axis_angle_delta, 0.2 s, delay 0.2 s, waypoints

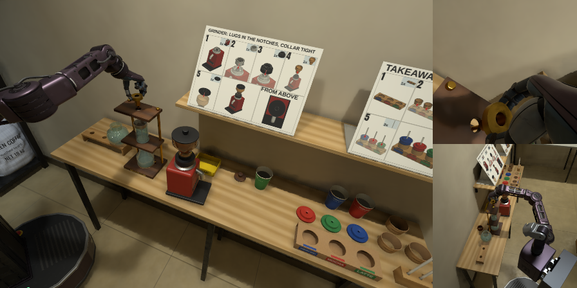R 623 -219 402, 4 -13 -99, 97 26 0, 41, tips 12 11 105, 20 65 105, 5 65 106, -9 36 47, -18 35 43. Base. Camera 321 -1040 867, 53 56 -64, 77 -62 10

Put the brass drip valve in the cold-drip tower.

position: 0.1 0.2 -0.8; rotation: -0.64 -0.64 0.43 0.5; gripper: 2.7; thumb: -0.1 1.9 -0.3; index: 0.0 -0.6 -0.1; middle: 0.0 -1.1 -0.3; ring: 0.0 0.0 0.0; little: 0.1 -0.1 0.0
base: 0.0 0.0 0.0
